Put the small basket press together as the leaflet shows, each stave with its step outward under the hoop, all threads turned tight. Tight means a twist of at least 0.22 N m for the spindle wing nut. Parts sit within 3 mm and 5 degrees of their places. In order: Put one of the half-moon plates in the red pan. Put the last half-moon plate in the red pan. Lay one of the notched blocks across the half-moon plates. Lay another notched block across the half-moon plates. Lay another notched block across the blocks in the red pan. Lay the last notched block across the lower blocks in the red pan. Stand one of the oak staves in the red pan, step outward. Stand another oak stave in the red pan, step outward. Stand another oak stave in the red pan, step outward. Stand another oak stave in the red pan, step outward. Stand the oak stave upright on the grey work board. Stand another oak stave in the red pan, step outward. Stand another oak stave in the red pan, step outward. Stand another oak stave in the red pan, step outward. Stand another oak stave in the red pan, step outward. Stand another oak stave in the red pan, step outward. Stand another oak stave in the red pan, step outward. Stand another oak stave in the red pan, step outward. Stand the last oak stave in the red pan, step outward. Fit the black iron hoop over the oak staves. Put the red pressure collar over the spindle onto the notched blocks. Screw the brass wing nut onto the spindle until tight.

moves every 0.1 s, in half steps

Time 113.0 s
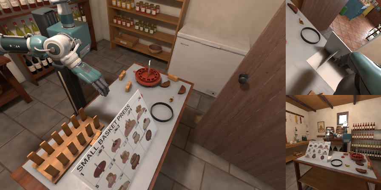C546 R457613370500600501598501478096t515488623i521606624m504606625r487607622l472604602e351565370

R500500502
hold
R502498504500498500500
R505496509498496502500
R509496511496494504500
R513494515496492504500
R514494517496488504500
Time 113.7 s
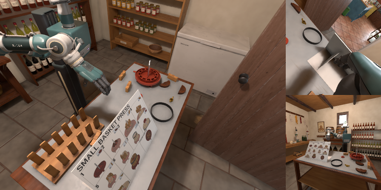C546 R459613372498600499598502482096t515488623i521606624m504606625r487607622l472604602e353565369

R518494520496486504500
R520492524495484506500
R522492528495482506500
R523492530495480506500
R523490532497480506500e538512477
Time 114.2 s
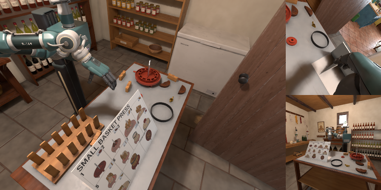C546 R463611377494600494600506496096t515488623i521606624m504606625r487607622l472604602e362564365

R523490534498478504500e541522474
R521490534498476504500e540522476
R519488532500476504500e540524476
R517488532500476504500e540530476
R515488530502476502500e538536475
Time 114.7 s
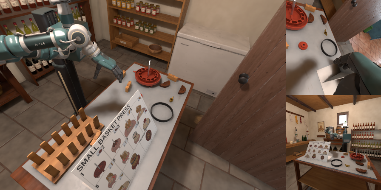C546 R469609385491599491598510517096t515488623i521606624m504606625r487607622l472604602e373569359

R512488525504476500500e534542475
R506486521504478500500e530544477
R501486514504480500500e526548478
R497486508506480501500e520552480
R492486501506482499500e514550483
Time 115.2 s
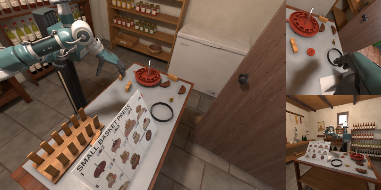C546 R471605390492599493592510539096t515488623i521606624m504606625r487607622l472604602e382579354

R489486493506484497500e507550487
R485486487506486497500e503550488
R480486482506488499500e499548490
R476486478506490499500e493540493
R473488471506492497500e488542495
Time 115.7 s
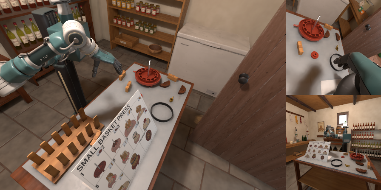C546 R467602386495600498586506550096t515488623i521606624m504606625r487607622l472604602e382591351

R471488469504494496500e484538497
R467490467504496498500e480532498
R465490469502496498500e478528500
R463490468500496498500
R465490469500498498500
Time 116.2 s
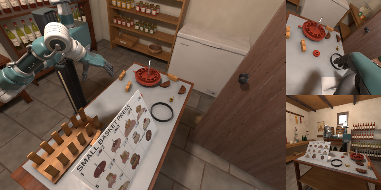C546 R459599376498600501584502554096t515488623i521606624m504606625r487607622l472604602e377599351

R465490471500498498500
R466492475500500498500
R468492479498500498500e480514502
R472494481
R475494486
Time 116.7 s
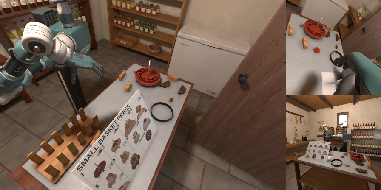C546 R451597369500600501584500555096t515488623i521606624m504606625r487607622l472604602e372603352

R479496488
R483494490
R488496495498500500500
hold
R498498504
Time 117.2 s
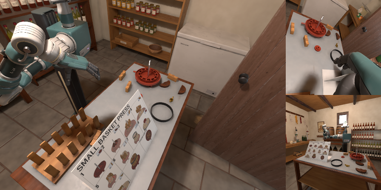C546 R447597366500600500584500555096t515488623i521606624m504606625r487607622l472604602e371604352

Re492500503
hold
hold
B500500501
B500501506
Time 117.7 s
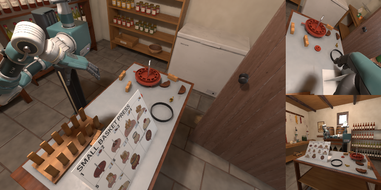C546 R447596366500600500584500555096t515488623i521606624m504606625r487607622l472604602e371604352

B499502513
B498503522
B498503530
B498504538
B497505545
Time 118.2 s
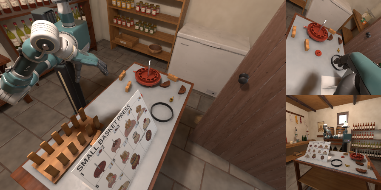C546 R456596374500600500579500562096t515488623i521606624m504606625r487607622l472604602e382604353

B497506552
B496507558
B496507563
B495508568
B495508573
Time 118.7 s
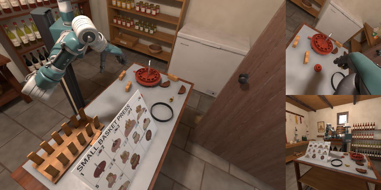C546 R474596393500600500565500576096t515488623i521606624m504606625r487607622l472604602e408604359

B495509577
B495509580
B494509583
B494509584
B494510585
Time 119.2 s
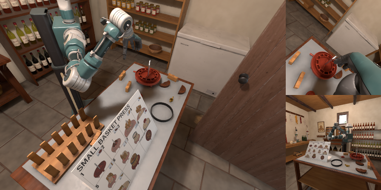C546 R494596432500600500537500593096t515488623i521606624m504606625r487607622l472604602e440604377

B494510585
B494510584
B494509582
B495509580
B495508577
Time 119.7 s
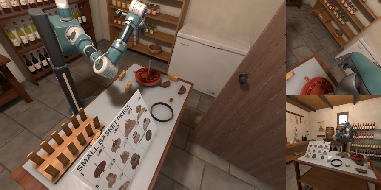C546 R501596473500600500507500600096t515488623i521606624m504606625r487607622l472604602e466604404

B495508573
B495508568
B496508563
B496507557
B497506551
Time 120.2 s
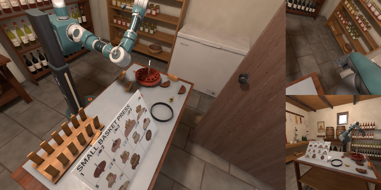C546 R497596506500600500483500599096t515488623i521606624m504606625r487607622l472604602e480604431

B497505544
B498504537
B498503529
B499502521
B499501513
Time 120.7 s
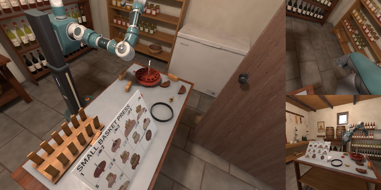C546 R492596522500600500470500595096t515488623i521606624m504606625r487607622l472604602e485604445

hold
B504494501
B512484500
B520473500
R508504503 B525465500
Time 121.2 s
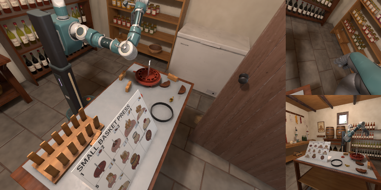C546 R495596524500600500469500595096t515488623i521606624m504606625r487607622l472604602e492604447

B527462500
B526464501
B521472501
B513482500
hold
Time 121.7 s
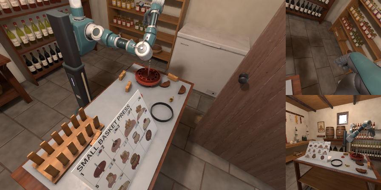C546 R520597528500600499469500595096t515488623i521606624m504606625r487607622l472604602e512604451

hold
hold
hold
hold
hold
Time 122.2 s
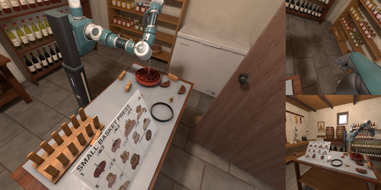C546 R518596527500600500469500595096t515488623i521606624m504606625r487607622l472604602e512604450

hold
hold
hold
Ri499500500m500491500r500498500
Ri497500500m500470494r500475500l501490505
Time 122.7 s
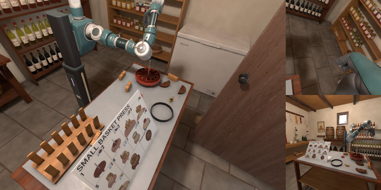C546 R519597527500600500469500595096t515488623i521606624m504601625r487605622l472604602e512604451

Ri495500500m501447474r501445484l504460505
Ri495500500m502449453r502441459l507438484
Rm502470457r502462446l506448457
Rr502487462l503475456
Rl500497475
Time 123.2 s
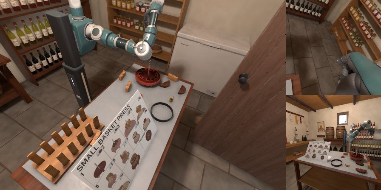C546 R519596527500600500469500595072t515488623i515605624m506544576r490540569l479538566e512604451

Rr500500496l500500493
Rm500500499r500500498l501500498
R502500498l501500498
R520502498504504500500
R551508497512512499500l500500498
R589518488518520498500
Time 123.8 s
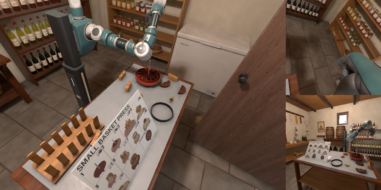C546 R524597528500600504473497596072t515488623i515605624m506544574r490540566l479538561e512605450

R625532471520528496500l500500499
R653550450519536494500l500501499e480532472
R674574420515542487500e473536465
R681598384510548483500e467538461
R673620347500550480500e467538463
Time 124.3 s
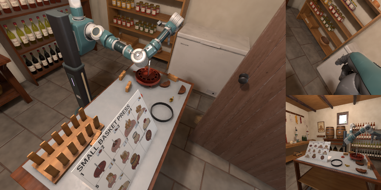C546 R566614512511598517505482598072t515488623i515605624m506544574r490540566l479539560e506614442

R650634317488550481500e467538467
R617640300480546482500e467534469
R581636299475540484500e467532471
R547620316473532487500e470524475
R520596349475524492500
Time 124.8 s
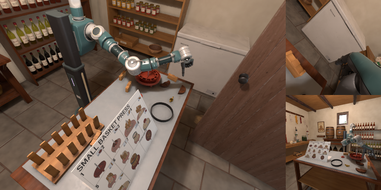C546 R596649461526596494540495591072t515488623i515605624m506544574r490540566l479539560e498622434

R506566394480516496500
R499534444488508497500
R498510482494504497500
hold
hold
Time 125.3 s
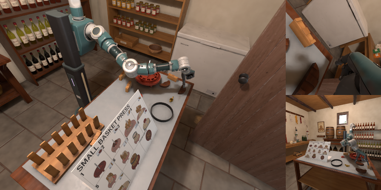C546 R597658446528594483547502588072t515488623i515605624m506544574r490540566l479539560e495625432

hold
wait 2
R496496504
R494496503
hold
hold
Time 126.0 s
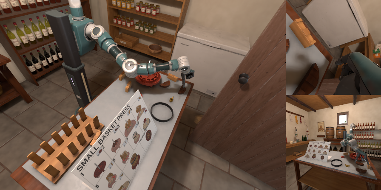C546 R597658446528594483547502588072t515488623i515605624m506544574r490540566l479539560e494625431

hold
R498508502t500501500i500495501
R498520502t500506502i500488502
R498534502t500511501i500484497e505522513
R496542502500500502500t500514501i500486494e505524514
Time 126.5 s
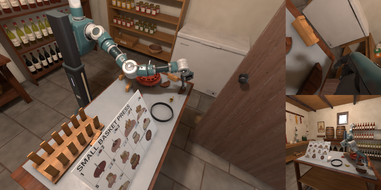C546 R597663446528595483547502588056t515496625i515590624m506544574r490540566l479539560e494627432

R496536502t500511498i500488487
R498520502t500509493i501488485
Rt500510486i501489489
Rt500511484i501491495
Rt501511488i501497499
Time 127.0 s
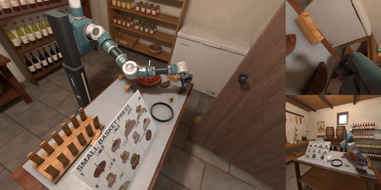C546 R597667446527595483547503588029t516514610i517573608m506544574r490540566l479539560e494629433

Rt500508496
R498500502t500504500i501495499m500500499r500500499l500500499
Rt500502499i500498500m500499500r499500500l501500500
Rt501503499r500500501
Rt500501498i500499500r500500501
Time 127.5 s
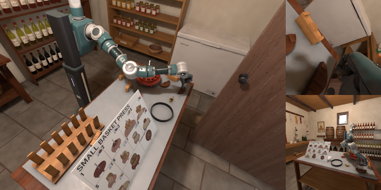C546 R597667446527595483547503588020t516521607i517570607m506543574r490540566l479539560e494629433

R498514502t501505498i501494498m500500498r500501498l500500498
R498540502t500501500i500499500m500501500r500500499l499500500
R498554500i499502501r500500501l500500501
R498546500t500499501m500500501r500500501l500500501
R498530502
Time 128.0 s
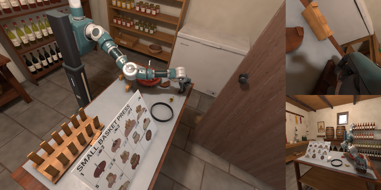C546 R597677446527595483547503588019t517523606i517570608m506544574r490540566l478539560e494633434

R496518502i500501500
R496508502
R496504502
hold
R498504502
R498504502498498500500i500501501
hold
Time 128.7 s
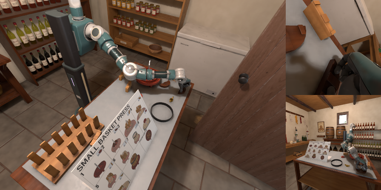C546 R597679446527595483547503588018t517523606i517570607m506543574r490540566l478539560e494633435

Rt500501500
Rt501506500i501495501
R496504500t501512500i501489501
Rt500502499i500499500
Rt500503498i500497498m500500497r500500498l501500498
